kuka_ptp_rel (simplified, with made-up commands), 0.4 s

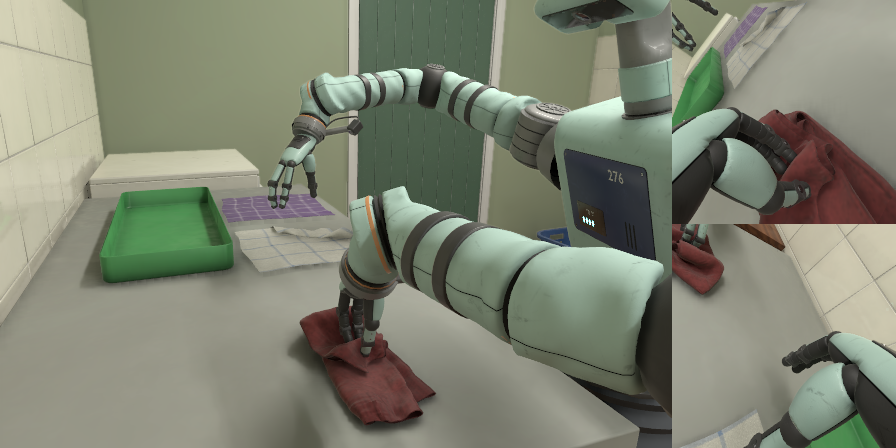R joints 110 89 -89 103 132 -57 -4, 565 -258 143, 0 0 -100, 64 77 0, 81, tips 12 -10 103, 18 86 105, 3 90 105. L joints 82 64 -66 116 105 -58 9, 486 76 33, 0 -2 -100, -26 96 -2, 20, tips 13 -24 104, 18 -56 106, 3 -55 105. Torso joints 135. Base. Camera 554 628 346, -7 -96 -28, -100 7 0

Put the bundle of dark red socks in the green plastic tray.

L: PTP_REL {A1 0.23, A2 0.18, A3 0.23, A4 -0.13, A5 1.11, A6 -0.37, A7 -0.87}
L: GRIP(31.7)
L: SET_thumb({thumb_x 0.0, thumb_y 0.7, thumb_z 0.2})
L: SET_index({index_x 0.0, index_y 0.0, index_z 0.2})
L: SET_middle({middle_x 0.2, middle_y -3.2, middle_z 0.4})
